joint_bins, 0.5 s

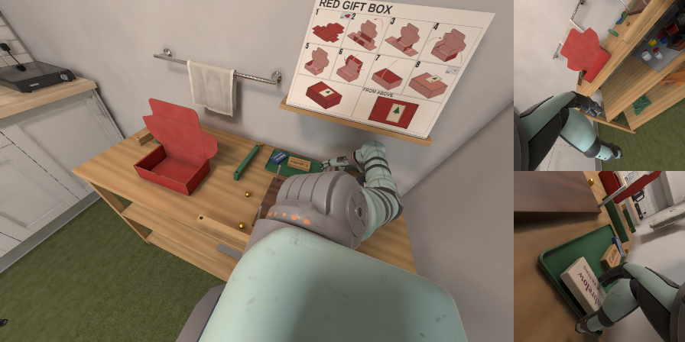R joints -39 41 71 54 117 -89 -75, -66 -756 32, -2 -27 -96, 100 5 -3, 69, tips 12 -1 105, 17 80 105, 3 80 105. L joints 38 46 -30 107 93 -75 -11, 481 132 122, 20 -7 -98, -28 95 -12, 63, tips 12 -2 104, 18 -77 106, 3 -78 105. Torso joints 285. Base. Head -66 44. Camera 66 -75 595, 23 -66 -72, -91 -41 8

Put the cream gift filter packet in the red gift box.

127 129 125 137 128 128 140 219 128 128 128 127 127 128 128 128 128 128 128 128 128 128 128 128 201 128 128 128 128 128 128 128 128 128 128 128 128 128 128 128
